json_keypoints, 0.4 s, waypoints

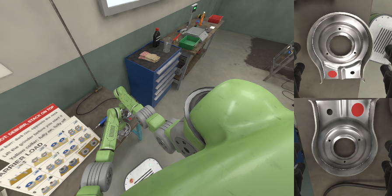R 592 -157 46, 0 0 -100, -30 95 0, 126, tips 18 -74 147, 18 74 147, -18 75 146, -18 -75 146. L 454 -47 47, 0 0 -100, -95 -30 0, 126, tips 19 73 147, 18 -74 146, -18 -74 146, -18 74 146. Base. Camera 94 -44 859, 49 -35 -80, -57 -82 0
{"right": {"points": [592.5, -156.9, 165.7, 614.2, -226.2, 45.5, 570.3, -86.9, 46.0], "thumb": [18.3, -74.1, 146.8], "index": [18.4, 73.6, 147.0], "middle": [-18.4, 74.5, 146.5], "ring": [-18.4, -74.5, 146.3]}, "left": {"points": [454.4, -47.5, 166.7, 384.5, -69.5, 46.8, 523.8, -25.4, 46.6], "thumb": [18.7, 73.5, 146.8], "index": [18.4, -73.8, 146.3], "middle": [-18.4, -73.8, 146.1], "ring": [-18.4, 73.7, 146.2]}, "base": [0.0, 0.0, 0.000]}

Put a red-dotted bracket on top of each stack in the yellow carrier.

{"right": {"points": [591.7, -154.1, 145.6, 612.0, -219.6, 25.3, 570.4, -87.8, 26.0], "thumb": [18.3, -66.9, 147.0], "index": [18.4, 66.2, 146.3], "middle": [-18.4, 65.2, 146.9], "ring": [-18.4, -64.3, 146.7]}, "left": {"points": [460.2, -53.1, 144.5, 396.1, -77.5, 24.7, 523.4, -28.4, 24.3], "thumb": [18.7, 66.3, 146.9], "index": [18.4, -65.0, 147.2], "middle": [-18.4, -65.1, 147.0], "ring": [-18.4, 65.0, 147.1]}, "base": [-0.1, 0.0, 0.000]}
